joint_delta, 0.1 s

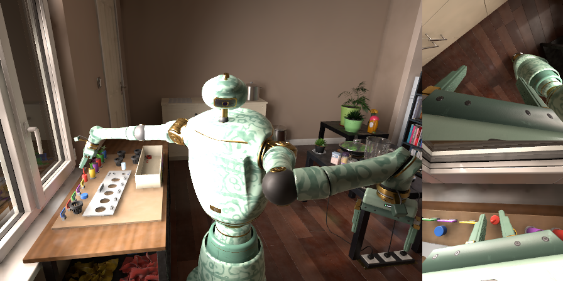R joints -18 73 44 38 109 -70 -17, 283 -866 119, 43 -26 -86, -50 -86 1, 28. L joints 111 16 73 115 33 124 3, 212 579 300, 0 0 -100, 0 -100 0, 110. Torso joints 229. Base. Camera 951 556 772, -76 -56 -33, -60 80 1

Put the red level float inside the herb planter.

R566499427461509519465500 B500500500
